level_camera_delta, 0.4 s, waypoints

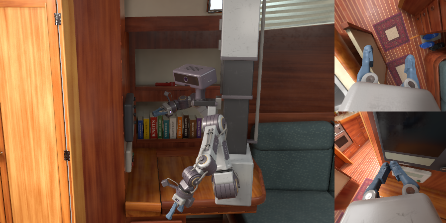R -66 562 2079, -89 28 -36, -42 -18 89, 0. L 32 781 1397, -36 93 13, 54 9 84, 72. Base. Camera 1777, 0 26 97, 100 0 0

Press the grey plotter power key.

R499425592475541518501 B500500500
